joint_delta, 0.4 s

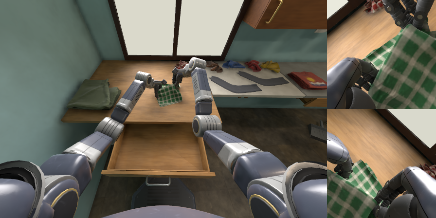R joints -7 61 7 46 14 -71 -18, 712 -80 853, -1 14 -99, 93 37 5, 0, tips 15 40 124, 21 55 126, 4 54 125, -12 48 122, -28 49 110. L joints 1 56 -32 49 28 -61 11, 689 35 788, -3 -14 -99, -97 25 0, 57, tips 15 -11 124, 21 -83 125, 4 -83 125, -12 -83 122, -27 -86 109. Torso joints 493. Base. Head 0 52. Camera 110 0 1347, 61 0 -79, 0 -100 0

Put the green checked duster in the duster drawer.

Rt505534481i499479490m501489494r500500500l500500500 L500500500500500500500485t500492500i500509500m500509500r500509499l500509500 B500500500
